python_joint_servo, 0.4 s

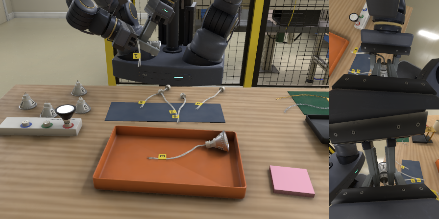R joints 1 38 15 89 32 73 67, 433 14 151, -36 79 -50, 91 41 0, 48. L joints -10 20 23 101 -12 45 -30, 445 -12 178, 22 -45 -87, -91 -42 -2, 16. Torso joints 409. Camera 1336 219 450, -86 -16 -48, -18 98 0
right.servo_j([0.018, 0.668, 0.262, 1.551, 0.551, 1.273, 1.176])
right.gripper.move(0.048)
left.servo_j([-0.175, 0.357, 0.402, 1.771, -0.207, 0.792, -0.518])
left.gripper.move(0.016)
torso.move(0.409)

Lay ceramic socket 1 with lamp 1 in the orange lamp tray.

right.servo_j([0.020, 0.668, 0.261, 1.543, 0.549, 1.282, 1.179])
right.gripper.move(0.064)
left.servo_j([-0.187, 0.367, 0.399, 1.753, -0.215, 0.807, -0.507])
left.gripper.move(0.000)
